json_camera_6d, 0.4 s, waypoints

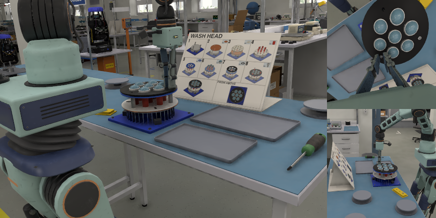R 21 -93 1089, 6 95 30, -55 -22 81, 15. Base. Camera 371, -6 -95 -30
{"arm": {"position": [0.021, -0.093, 1.089], "rotation": [-0.833, 0.212, -0.510, -0.550, -0.221, 0.806], "gripper": 0.015}, "base": [0.000, 0.000, 0.000]}

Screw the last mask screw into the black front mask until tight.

{"arm": {"position": [0.007, -0.124, 1.084], "rotation": [-0.767, 0.235, -0.597, -0.639, -0.195, 0.744], "gripper": 0.024}, "base": [0.000, 0.000, 0.000]}
